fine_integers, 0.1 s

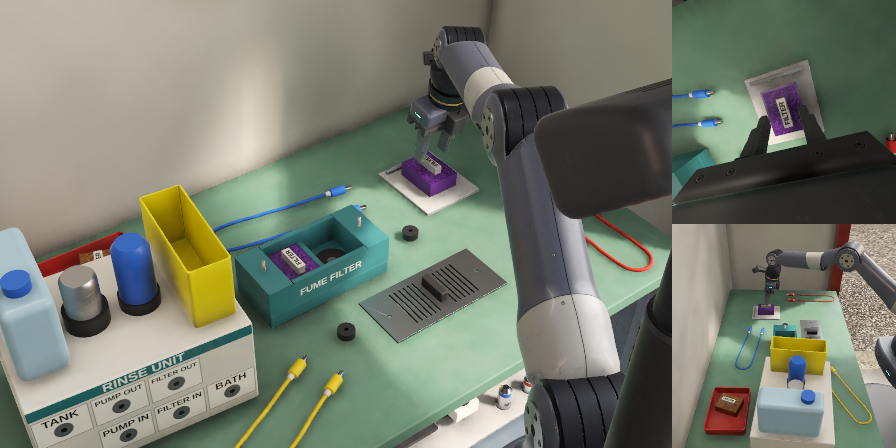R 639 -371 80, 20 -2 -98, -12 -99 0, 43. Base. Camera -229 624 1037, 57 -50 -65, -67 -75 0
63936,-37104,7972,31122,-1839,3197,4263,0,0,0

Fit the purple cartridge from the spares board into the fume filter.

63993,-37000,6277,31149,-1705,3172,3221,3,3,0
